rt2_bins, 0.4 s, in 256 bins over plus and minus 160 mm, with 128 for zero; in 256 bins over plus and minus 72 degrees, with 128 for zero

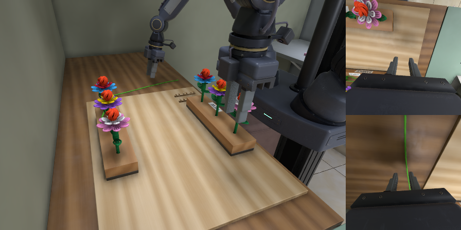R 450 -428 58, 22 4 -97, -19 98 0, 30. L 453 209 209, 0 0 -100, 0 100 0, 30. Base. Camera 715 514 432, -32 -79 -53, -93 37 2

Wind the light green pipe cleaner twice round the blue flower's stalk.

0 126 128 129 128 128 128 185 125 128 129 128 128 128 185 75 126 128
